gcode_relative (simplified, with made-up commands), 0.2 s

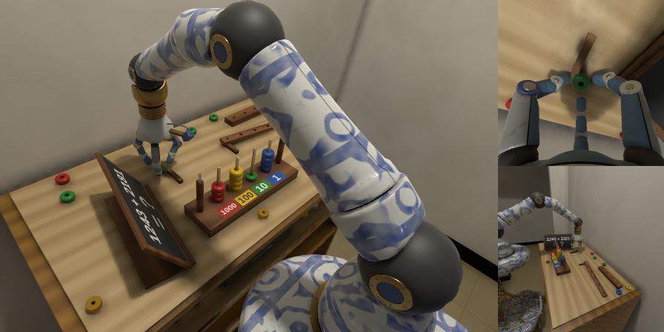R 636 -6 39, 0 0 -100, 10 100 0, 43, tips 0 -29 147, 25 14 147, -26 15 146. Base. Camera 75 305 570, 49 -59 -64, -71 -70 10

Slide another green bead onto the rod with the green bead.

G91 G1 X0.0 Y0.0 Z-10.0 A0.0 B0.0 C0.0 S33.9
M100 (thumb) 0.0 4.3 0.0
M100 (index) -3.8 -2.2 0.0
M100 (middle) 2.5 -2.3 0.0
